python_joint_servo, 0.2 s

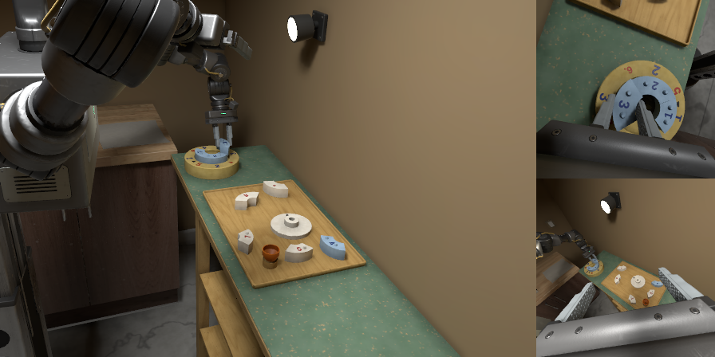R joints 146 48 -89 141 -49 4 -26, 396 -97 584, 57 66 -50, 78 -62 7, 110. L joints 87 57 -118 51 -61 39 -166, 524 565 93, 5 -38 -92, -98 -22 4, 36. Torso joints 870. Base. Camera 246 -1031 797, 24 85 -46, 97 -24 6
right.servo_j([2.550, 0.829, -1.547, 2.466, -0.862, 0.066, -0.456])
right.gripper.move(0.110)
left.servo_j([1.513, 0.987, -2.051, 0.898, -1.063, 0.684, -2.900])
left.gripper.move(0.036)
torso.move(0.870)
base.move(0.000, 0.000, 0.000)

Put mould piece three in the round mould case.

right.servo_j([2.551, 0.830, -1.546, 2.467, -0.862, 0.066, -0.455])
left.servo_j([1.466, 0.978, -2.042, 0.881, -1.025, 0.686, -2.891])
left.gripper.move(0.026)
